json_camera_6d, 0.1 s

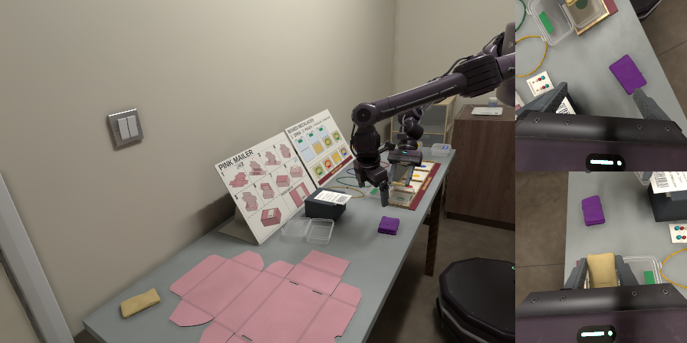R 521 37 1168, -31 93 -21, -79 -13 59, 45. L 382 71 1056, 29 77 56, 34 47 -82, 110. Base. Camera 605, -11 -93 -36
{"right": {"position": [0.521, 0.037, 1.168], "rotation": [-0.520, -0.354, -0.777, -0.795, -0.133, 0.592], "gripper": 0.045}, "left": {"position": [0.382, 0.071, 1.056], "rotation": [0.892, -0.434, 0.128, 0.344, 0.465, -0.816], "gripper": 0.110}, "base": [0.000, 0.000, 0.000]}

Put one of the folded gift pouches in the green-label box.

{"right": {"position": [0.521, 0.050, 1.175], "rotation": [-0.520, -0.354, -0.777, -0.795, -0.133, 0.592], "gripper": 0.043}, "left": {"position": [0.383, 0.072, 1.056], "rotation": [0.892, -0.434, 0.128, 0.344, 0.465, -0.816], "gripper": 0.110}, "base": [0.000, 0.000, 0.000]}
